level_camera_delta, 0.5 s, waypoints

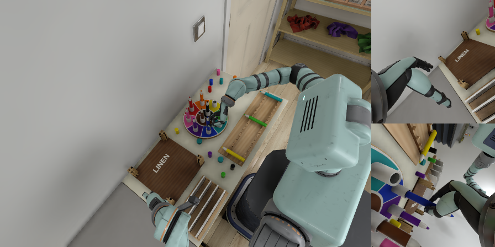R 9 825 441, -86 49 -13, 15 0 -99, 5, tips 13 26 104, 13 50 105, 5 38 53. L -161 678 76, 0 100 0, 80 0 -60, 81, tips 13 10 103, 18 -89 104, 3 -90 105. Base. Camera 1684, -11 87 47, 99 12 0

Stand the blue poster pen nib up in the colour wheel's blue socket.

R501513500500500500495t501513496i502486495m500500500 L500500500 B500500500
